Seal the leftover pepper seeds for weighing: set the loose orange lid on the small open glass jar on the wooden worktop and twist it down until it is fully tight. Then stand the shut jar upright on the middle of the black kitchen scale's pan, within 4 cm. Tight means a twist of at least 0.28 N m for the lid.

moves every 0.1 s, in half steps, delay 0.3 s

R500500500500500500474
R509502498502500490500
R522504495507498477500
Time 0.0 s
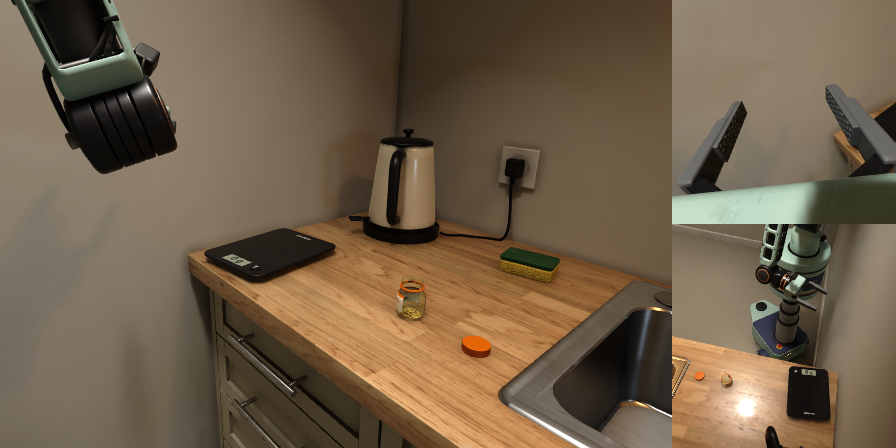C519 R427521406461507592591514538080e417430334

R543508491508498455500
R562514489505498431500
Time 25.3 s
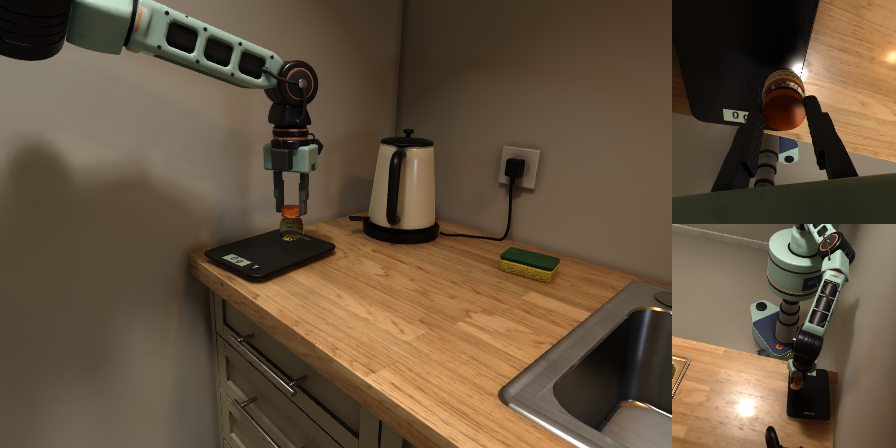C519 R478568445500600500595500469035e405486390

R488526516
R494520509
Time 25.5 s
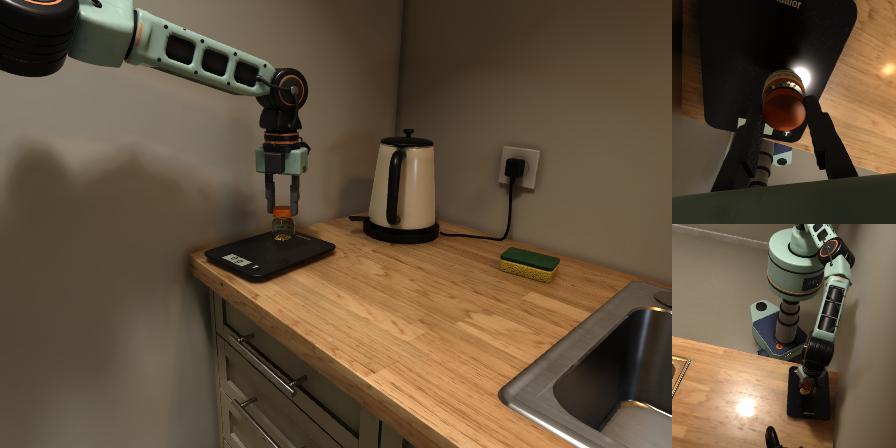C519 R474572452500600500597500476035e405491391

R497512503500498500500
hold
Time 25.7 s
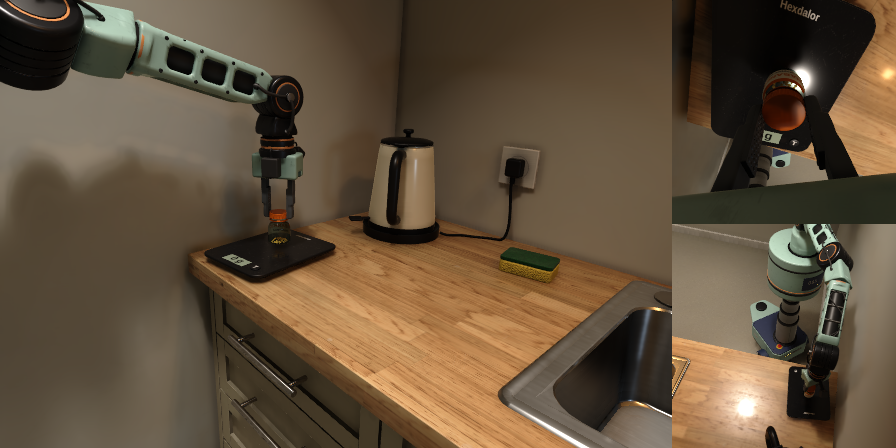C519 R472574455500600500598500478035e405494391

hold
hold
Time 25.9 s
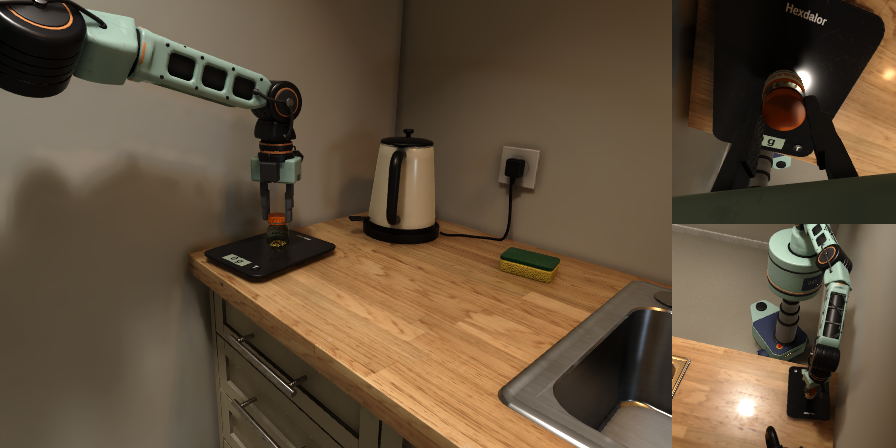C519 R471576456500600500598500478035e406496391

R500502498500500500524
hold
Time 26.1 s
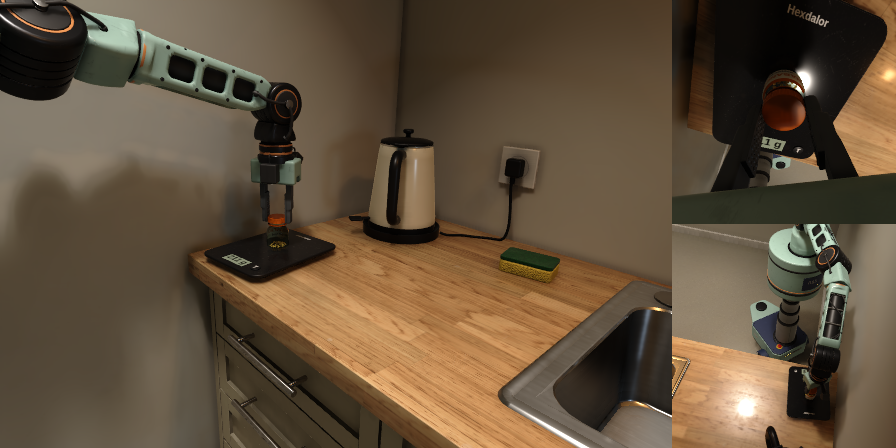C519 R471577456500600500598500479035e406497391

hold
hold
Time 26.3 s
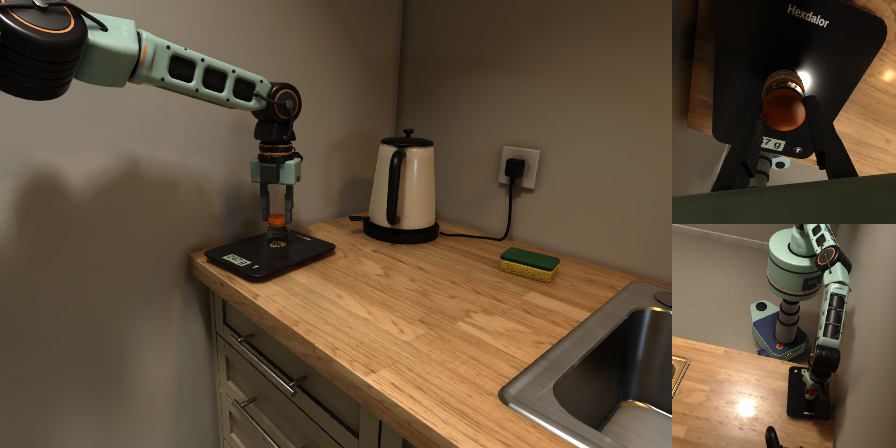C519 R471577456500600500598500479035e406497391

hold
R498500500
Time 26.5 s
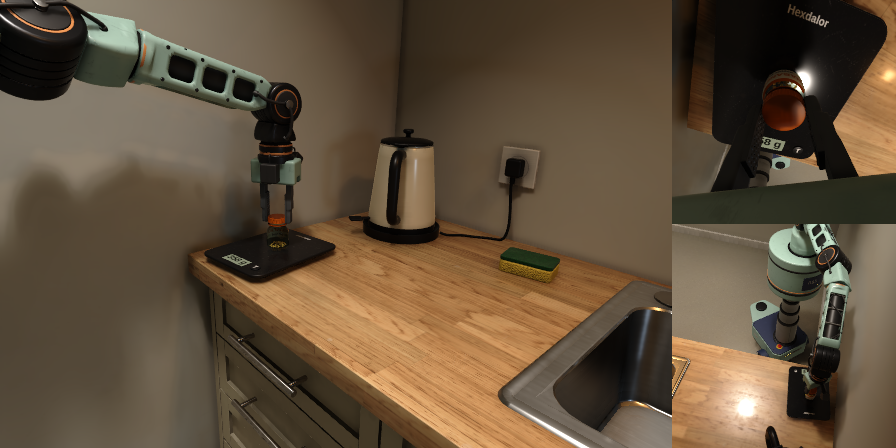C519 R471577456500600500598500479035e406497391

R498488500
R498470500
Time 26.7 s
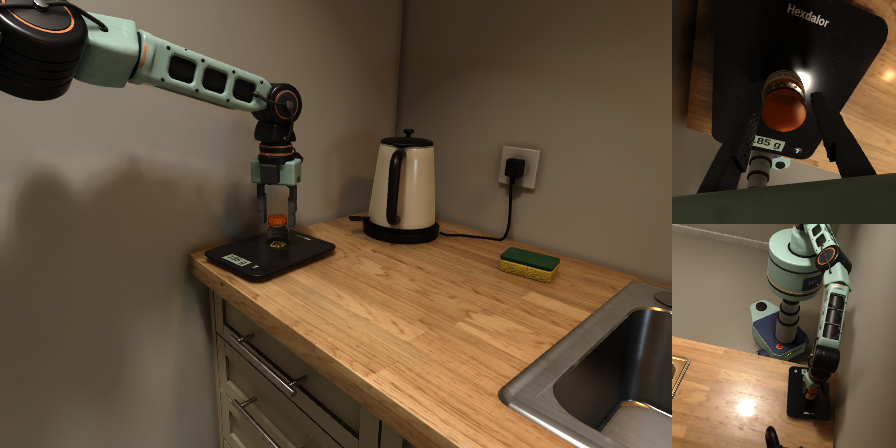C519 R471577456500600500598500479059e406497391

R498444500508500502500e479452503
R498424502524500501500
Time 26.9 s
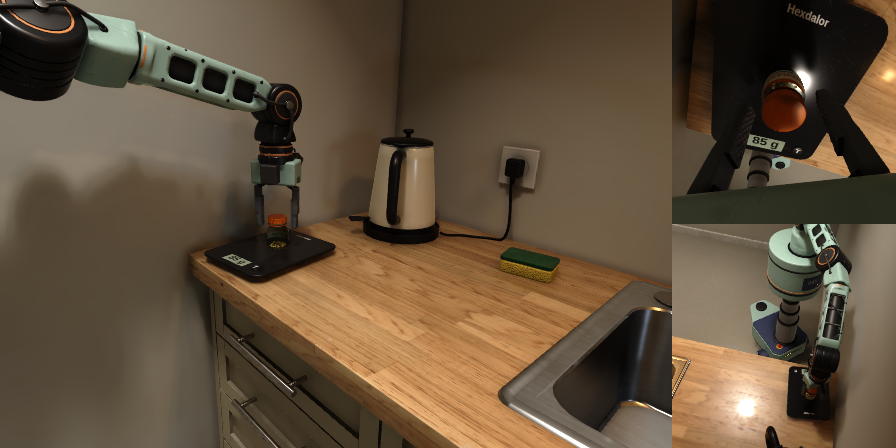C519 R471577456500600500598500479059e406497391

R493410503542500503500
R486400499554500504500
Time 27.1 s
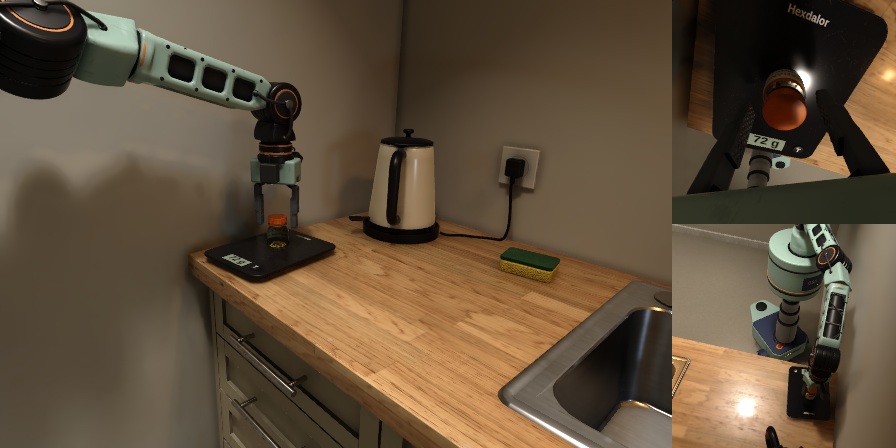C519 R471576456500600500598500479060e406496391

R477400491560500505500
R469406481563500504500
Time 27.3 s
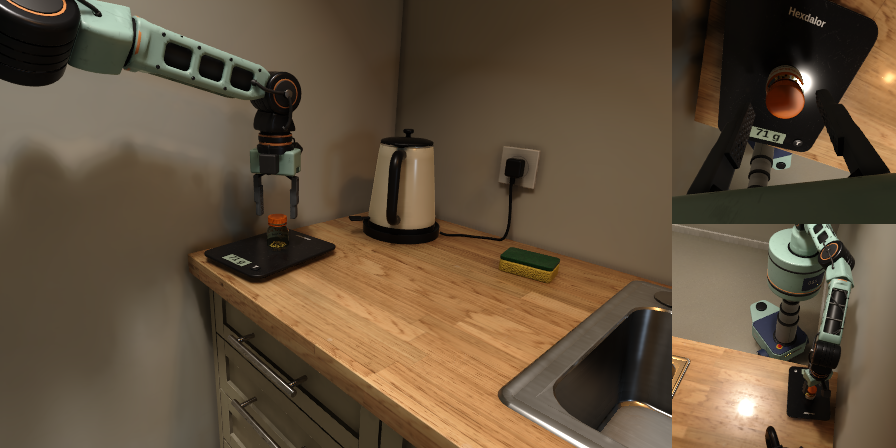C519 R471570456500600504598501479060e403490391

R465418474559502503500
R464434467552502504500
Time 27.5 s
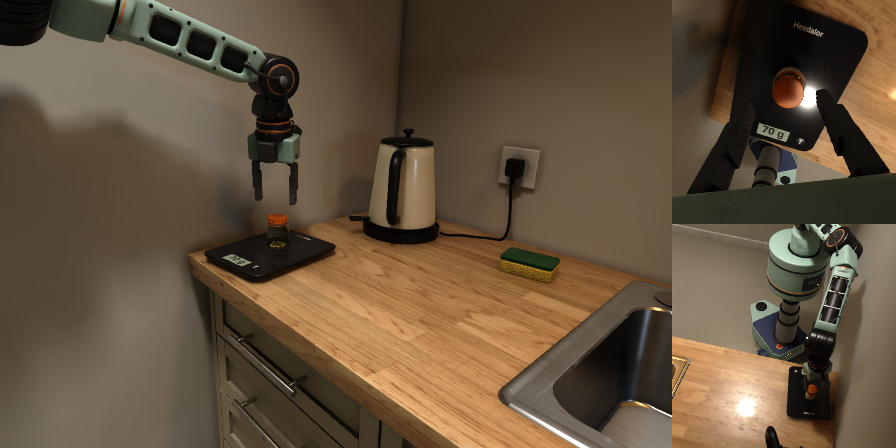C519 R470562457499598519598505479059e399477390

R470450469540500503500
R477468474530500503500
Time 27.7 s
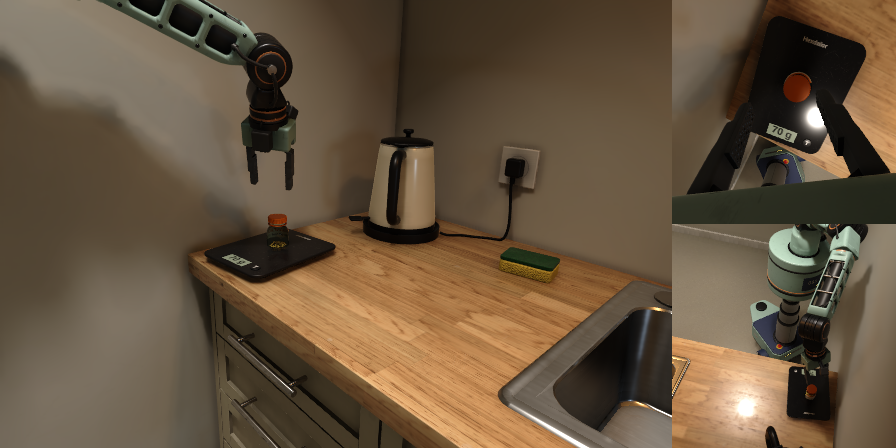C519 R468554456497593536598510481059e396463386

R485480484518500502500
hold
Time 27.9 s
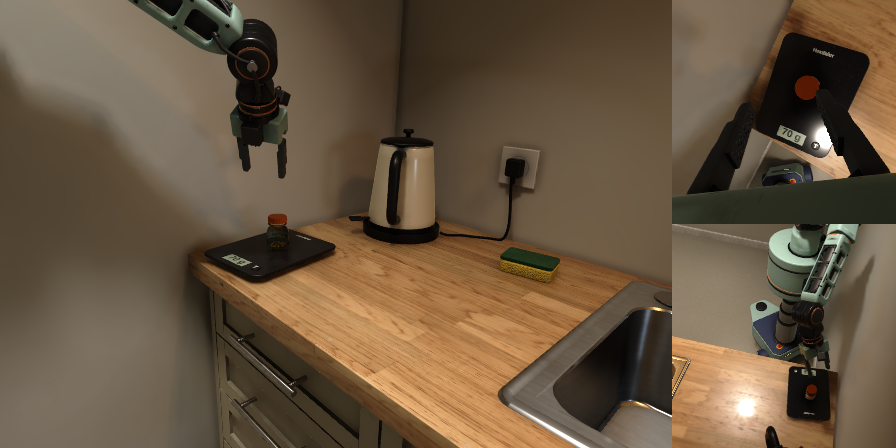C519 R465548453497586551597514482059e396452379

hold
hold
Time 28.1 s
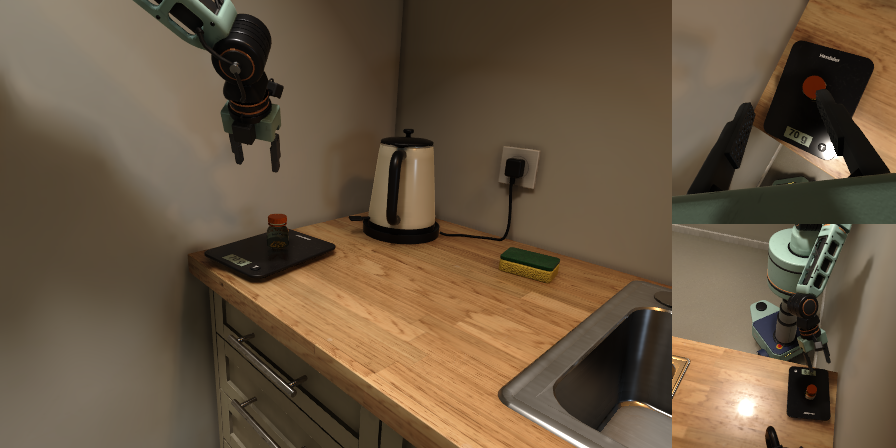C519 R463545451497580559597516484059e397446374

hold
hold
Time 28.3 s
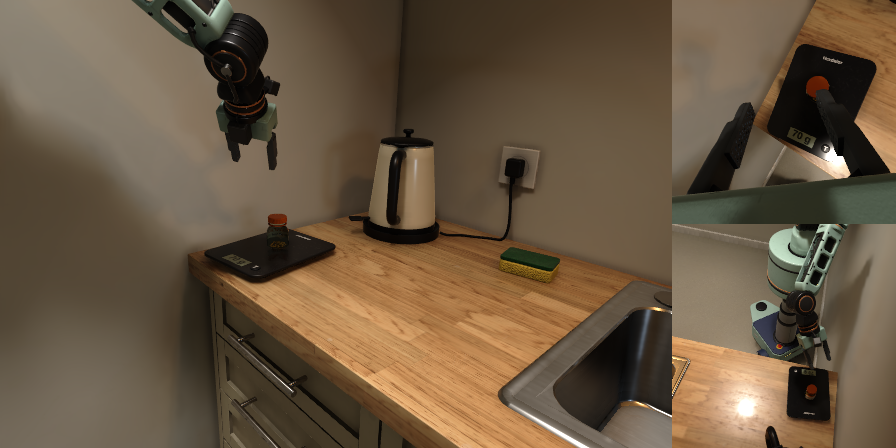C519 R462544451497578562597517484059e397444373

R502500498
hold
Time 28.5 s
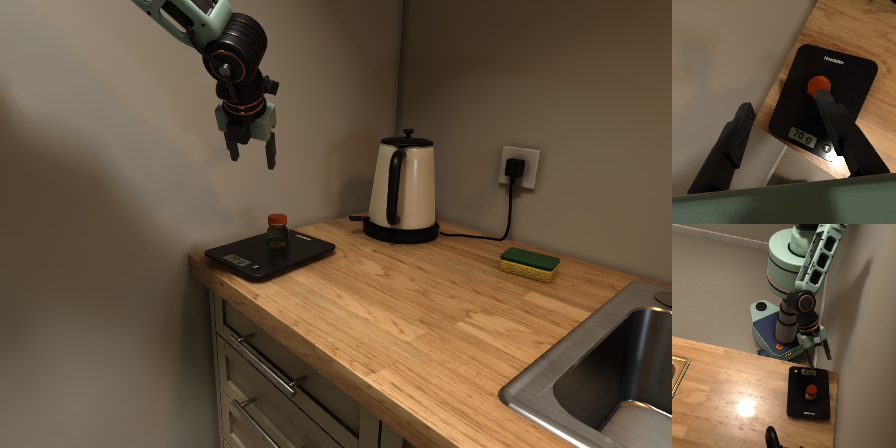C519 R462544450496578563597517484059e397444372

R503498497
hold
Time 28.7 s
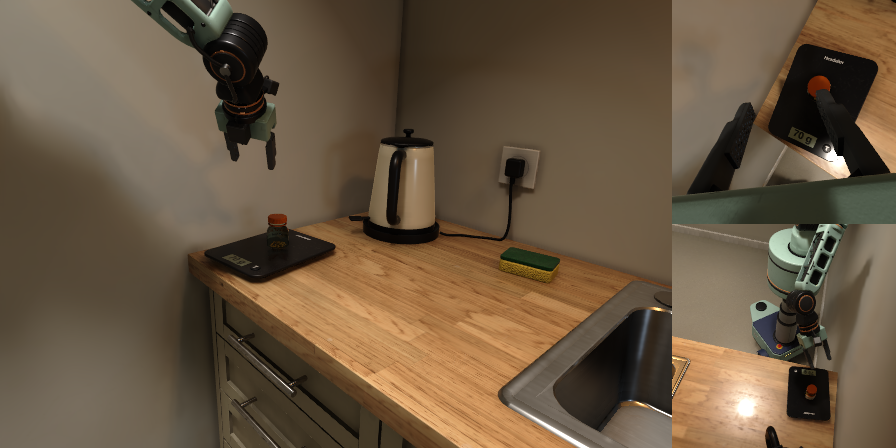C519 R462544450496578562597517484059e397444372

hold
hold
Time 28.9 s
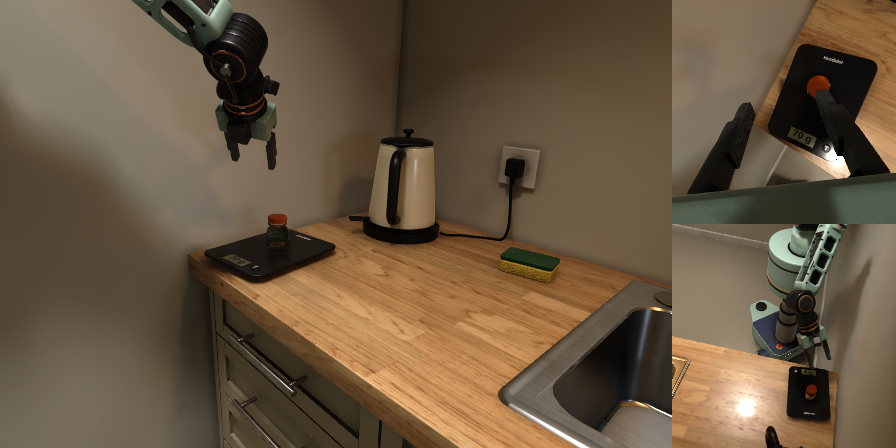C519 R462544450496578562597517484059e397444372

hold
hold
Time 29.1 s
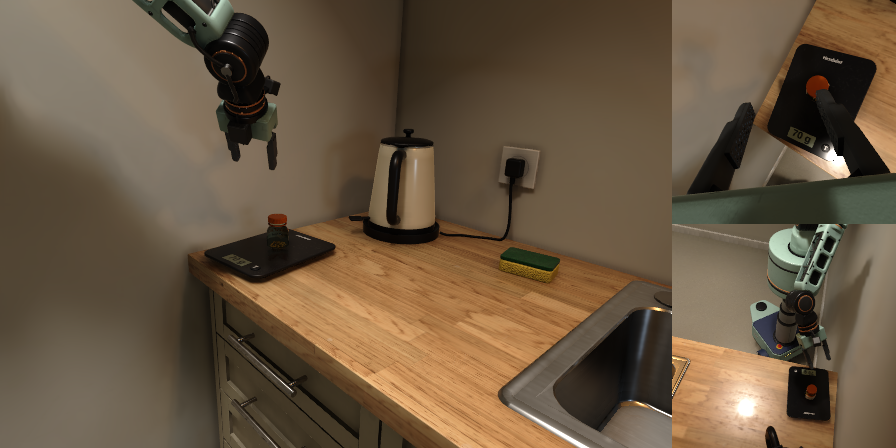C519 R462544450496578562597517484059e397444372

hold
hold
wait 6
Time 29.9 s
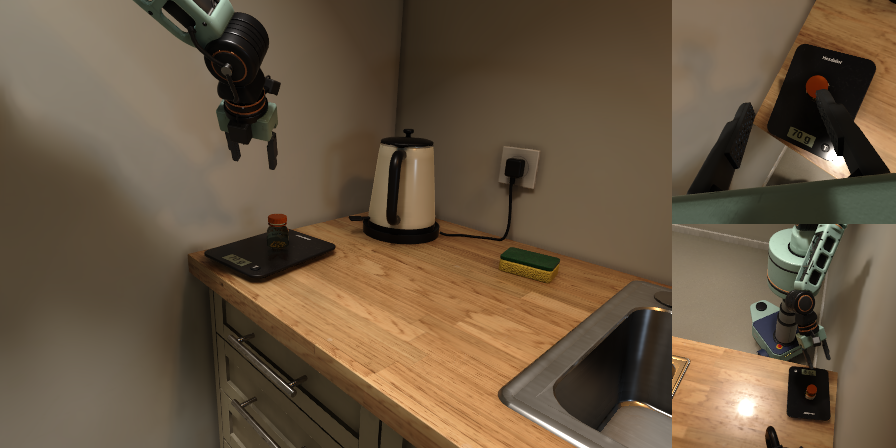C519 R462544450496578562597517484059e397444372

hold
R498498498
